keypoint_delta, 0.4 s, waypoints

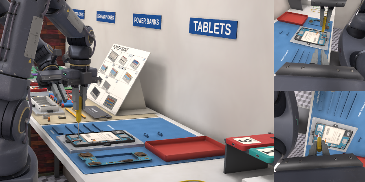R -173 319 1436, 0 100 0, 74 0 67, 15. L -250 328 1574, 44 63 -64, -83 1 -56, 9. Base. Camera 1301, 1 18 98, 100 -4 0

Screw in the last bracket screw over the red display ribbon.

R499497501508500514493500483 L500500500496500498503500503 B500500500
